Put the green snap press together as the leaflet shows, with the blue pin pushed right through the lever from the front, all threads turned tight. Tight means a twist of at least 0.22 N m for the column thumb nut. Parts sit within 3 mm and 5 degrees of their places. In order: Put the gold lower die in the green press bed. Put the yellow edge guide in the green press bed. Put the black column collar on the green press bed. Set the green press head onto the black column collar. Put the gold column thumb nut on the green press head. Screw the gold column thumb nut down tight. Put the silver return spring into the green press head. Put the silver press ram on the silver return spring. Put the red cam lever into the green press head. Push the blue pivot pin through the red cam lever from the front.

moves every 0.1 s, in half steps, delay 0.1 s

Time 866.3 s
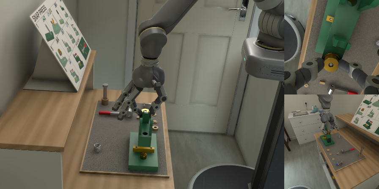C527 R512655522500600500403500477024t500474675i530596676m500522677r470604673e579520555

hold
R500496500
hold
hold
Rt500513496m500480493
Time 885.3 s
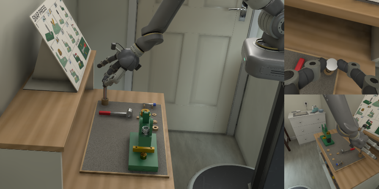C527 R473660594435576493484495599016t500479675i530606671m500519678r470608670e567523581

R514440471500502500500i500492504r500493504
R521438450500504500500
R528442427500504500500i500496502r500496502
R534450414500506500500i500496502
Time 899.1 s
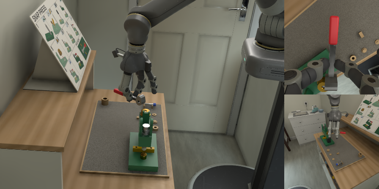C527 R502645533498600502569500572006t500484675i530595676m500514677r470595676e588525537

R526430428501536498500
R526430428503536499500
R523430429502536501500
R523432429500536500500
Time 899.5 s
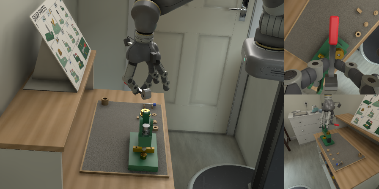C527 R506631519499600503585499553006t500484675i530595677m500514677r470595676e596523532

R522446435500536500500
R520466443502536501500
R517498455502536501500
R511528468500536500500
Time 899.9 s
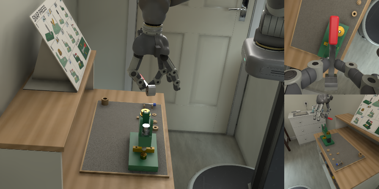C527 R511621505499600504596500527006t500484675i530595677m500514677r470594676e603524527

R506556483500534500500e499544464
R501568494500530500500e504558455
R501558498500520500500e505556458
R500536500500512500500e505540471
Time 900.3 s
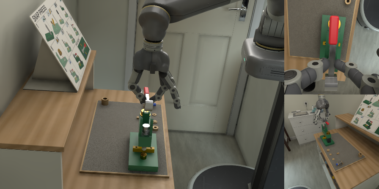C527 R512635502500600505600499501006t500484675i530595677m500514677r470594676e605537517

R501514503e505520485
R501502503e504506495
Re502500501
hold
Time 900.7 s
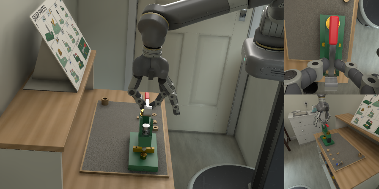C527 R512637502501600505600500498006t500484675i530595677m500514677r470594676e605539515

hold
hold
R500500500500502500500
R500504500
R500508500
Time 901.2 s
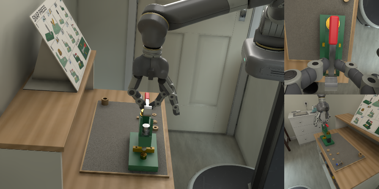C527 R512637502501600505600500498006t500484675i530595677m500514677r470594676e605540515

R501512503500502500500
R501518503
R500522500
R500526500
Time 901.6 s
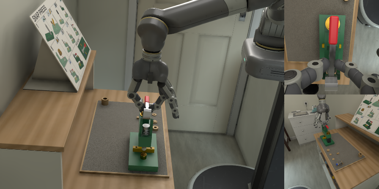C527 R512641502501600505600499497006t500484675i530595677m500514677r470594676e605541514

R500528500
R500520500
R500516500t500508497
hold
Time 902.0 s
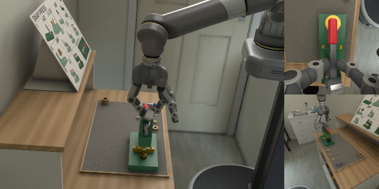C527 R512644502500600505600500497006t500487674i530595677m500517678r470594676e604543513

hold
R502512501
hold
Rm500479490
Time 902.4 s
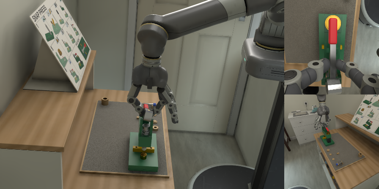C527 R512646502501600505600500497006t500485675i530595677m500514677r470594676e604544513

R500496500
R500492500
R500488500t500511496m500482492
R500484500
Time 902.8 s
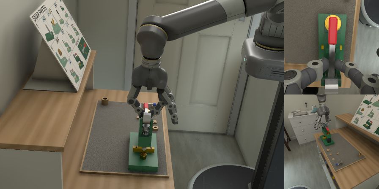C527 R512645502501600505600500497006t500484675i530595677m500514677r470594676e604543513

R500478500
R500476500
R500480500
R502486501
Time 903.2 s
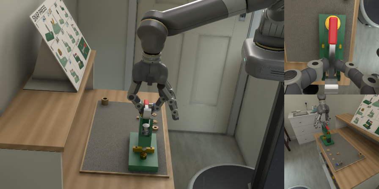C527 R512641502501600505600500497006t500484676i530595677m500514677r470594676e605541514

hold
hold
hold
R499504502
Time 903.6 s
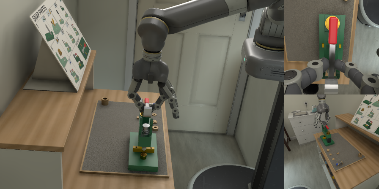C527 R512640502501600505600500497006t500484676i530595677m500514677r470594676e605541514

R500506500
R500504500
hold
hold
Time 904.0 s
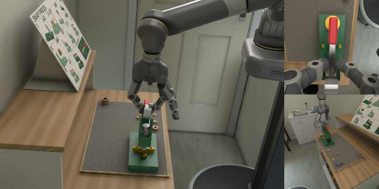C527 R512641502501600505600499497006t500484676i530595677m500514677r470594676e605542514

R502504501
R502510501
R500512500505500498500
R498512499511500496500e493532486
R499512497511500496500e495540482
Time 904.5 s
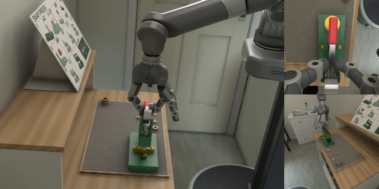C527 R513643502501600507600499497006t500484676i530595677m500514677r470594676e604543513

R501510498511500496500e496538485
R500508500
R500508500503500499500
R500506500
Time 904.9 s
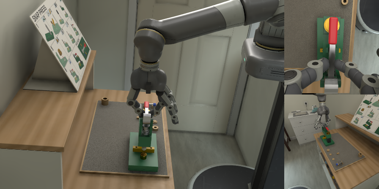C527 R512646502504599514600497497006t500484676i530595677m500514677r470594676e603551510

R500504500
R500502500
hold
hold
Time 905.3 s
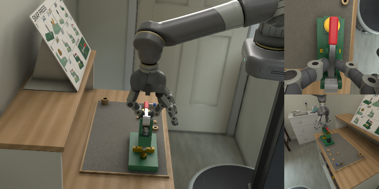C527 R512647502504599514600496497006t500484676i530595677m500514677r470594676e603552510

Rt500506498m500491497
Rt500499500m500499500
Rt500498500m500501500
Rt500497500m500503500
Rt500497500m500503500
hold
R501498503t500496500i500507497m500504500r500507497
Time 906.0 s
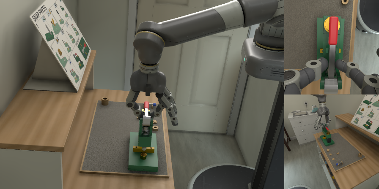C527 R512647502504599514600496497013t500480676i530595677m500517677r470594676e603552510

R499492502t500494500i500517491m500505500r500517491
R500484500i500521487m500505500r500523486
R500466500500496500500i500518487r500520487
R502446501503490499500i500514489r500514490
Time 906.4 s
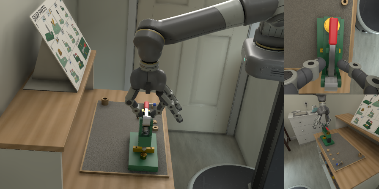C527 R512643502504599514600496498024t500475676i530614666m500522678r470615665e603549511

R502432505507482499500i500510492r500508493
R502428510511474501500r500504496
R506444520514470502500r500504496
R509468533517468501500i500501499r500503497
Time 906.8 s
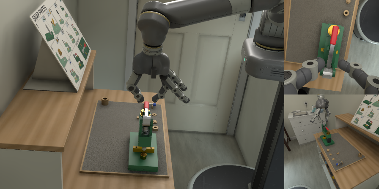C527 R513630504501598520599497513025t500474676i530624658m500523678r470620661e606543512

R511494543519468502500r500503497
R511512552520470505500r500503497
R513524557521470508500r500503497
R515530562523470509500r500506494
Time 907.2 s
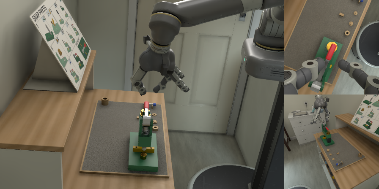C527 R515629514491594533593496536025t500474676i530624657m500523678r470618663e613540511

R516536565520472509500
R515540567519470511500
R516540569517468510500
R517542572515468510500
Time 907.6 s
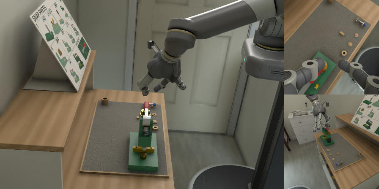C527 R518638531473586543580495559025t500474676i530624657m500523678r470619662e627540508

R517544577511468510500
R517546581509466509500
R518546584505466504500
R518546584502466501500
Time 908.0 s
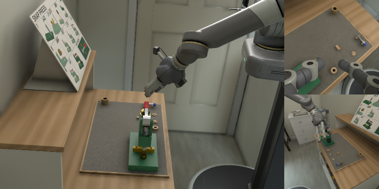C527 R521648548458582539562495578025t500474676i530624657m500523678r470619662e630535510

R514542578499468497500
R513536570498472495500
R514532564496474494500
R512530559496476494500
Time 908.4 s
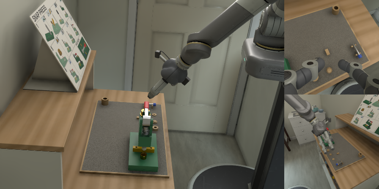C527 R524657564453584528543494590025t500474676i530625657m500523678r470619662e614521525

R510528558496478494500
R510530558498476495500e417474580
R510532562498474495500e424490570
R511534565498474495500e427502565
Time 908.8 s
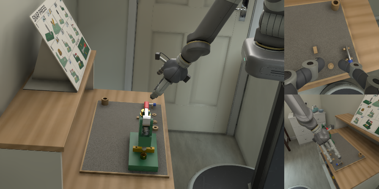C527 R526664577452586518524493597025t500474676i530625657m500523678r470619662e596516542

R512536568498472495500e426512562
R513536566499472497500e426520558
R511528552500478500500e442520548
R507516532499486502500e463512536
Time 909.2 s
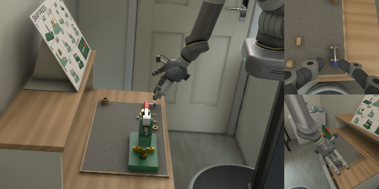C527 R528672590451587508504493600025t500474676i530625657m500523678r470619662e581519554

R504508515e482506520
R502502505e494502508
hold
hold
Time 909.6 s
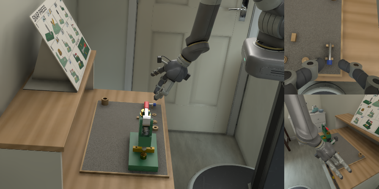C527 R529673592450586506502494600025t500474676i530625657m500523678r470619662e578520556

R500508500
R500520500
R500536500
R500548500
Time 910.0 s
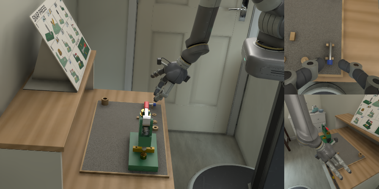C527 R529677592450586507502494600025t500474676i530625657m500523678r470619662e575524555

R500544500
R500534500502500501500
R502520501
R503510499e495514491
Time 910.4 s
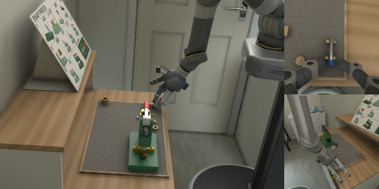C527 R529685592450586507502493600025t500474676i530625657m500523678r470619662e570533552

Re500506496
R500500500
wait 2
R500502500t500505500m500496501
hold
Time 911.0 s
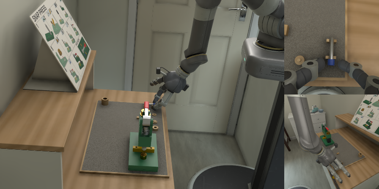C527 R529685592450586507502493600025t500474676i530625657m500523678r470619662e570533552

R500502500t500505500m500496500
R499504502t500505500m500494500
Rt500505500m500494500
Rt500505500
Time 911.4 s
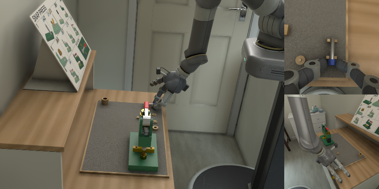C527 R529685591450586507502493600014t500479676i530625657m500516678r470619662e569533552

Rt500506500m500494500
Rt500506499m500499499
Rt500502499m500498499
R500504504501500498500t500507497i500498502m500490496r500504496
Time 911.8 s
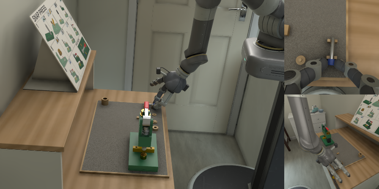C527 R529685591450586507502494600011t500480677i530625657m500515679r470619662e569533552

R500504504t500512495i500493506m500482492r500501499
Rt500516493m500477489r500497503
Ri500492506m500478490r500494504
R501498503i500492506r500494504
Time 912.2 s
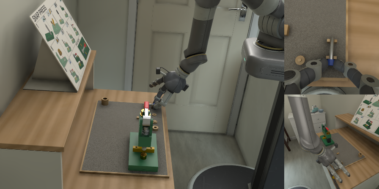C527 R529685592450586506502494600007t500482676i530618663m500513678r470615665e569533553

R502490501i500492506r500494504
R502472492t500512495i500492505m500482492r500492505
R501454480t500508497i500492505m500488495r500492505e541456489
R503444457502500501500t500506498i500492505m500490496r500492505e563446475
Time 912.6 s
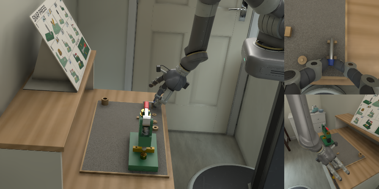C527 R529680590450587507502493600008t500482675i530608670m500513678r470606671e574527552

R503440433504500502500i500492505r500494503e581442465
R506446414t500508497i500492504m500487495e590452455
R506456403502500501500t500510496m500485494r500497501
R506462399504500500500t500511496m500483493r500496502
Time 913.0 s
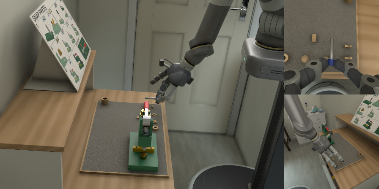C527 R530669575450586508502492600008t500481676i530600674m500513678r470600674e588518546

R506462399504500500500t500510496i500496502m500485494r500496502
R507462397504500502500t500508497i500496502m500488495r500496502
R506464399504500502500t500510496m500486494
R504464398t500508497m500488495r500498501
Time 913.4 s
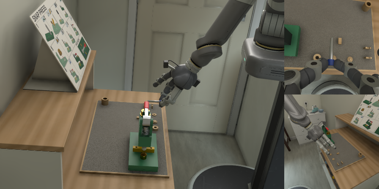C527 R532659549449586511502489599008t500482676i530595676m500513678r470596676e614514532

R506462399504500502500t500510497m500486494
R506462399t500508497m500488495
R507462397504500502500t500510497m500486494e576520465
R506464399t500508497m500488495r500499500e565522471
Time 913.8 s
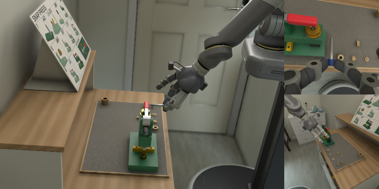C527 R533652529449585512502487599008t500482676i530594677m500513678r470595677e629516525

R505464401504500502500m500489496e557526474
R506464399t500507497m500490496
R506468399502498501500t500507498e526520483
R506486403504498500500e503518484
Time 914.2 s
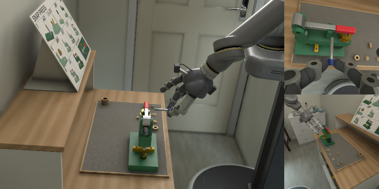C527 R535643504449585514502485599008t500482676i530594677m500513678r470594677e643522518

R505504416e495528478
R501518447r500501500e497530479
R501524479t500508497m500488495e496522485
R499516497t500509496m500486494e497510492
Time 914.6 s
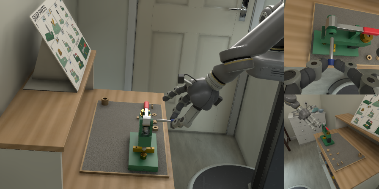C527 R536646491449584516502482598008t500481676i530594677m500513678r470595677e643528514

Rt500507497m500490496e498500499
hold
Rm500489496
hold
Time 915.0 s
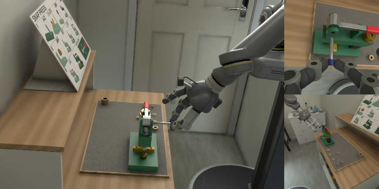C527 R536647491448584516502483599008t500482676i530594677m500513678r470595677e642528514

R497500501
R496500500499502502500
R491500500
R488500503500502500500
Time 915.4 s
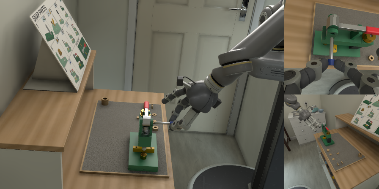C527 R534647491448584516503483599008t500482676i530594677m500514678r470595677e642529513

R481500502
R478498500
R473498500
R471500501
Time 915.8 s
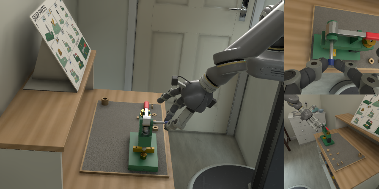C527 R530647491448584516503483598008t500482676i530594677m500514678r470595677e638530513

R469500501
R469498501
R472498502
R479500503
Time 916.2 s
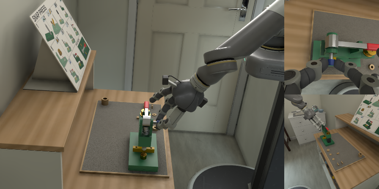C527 R523647491448584516503483598008t500482676i530594677m500514678r470595677e633531512

R486500502
R494500499
hold
R497498501t500508497m500487494
Rt500509497m500484494
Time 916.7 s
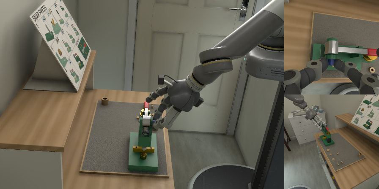C527 R521647492448584516503483599008t500482676i530594677m500514678r470595677e631532512

Rt500511496m500482492
Rt500509497m500486494
Rt500503499m500495498
R500500500t500499500m500501500
Rt500498500m500502500
Rt500496500m500503500
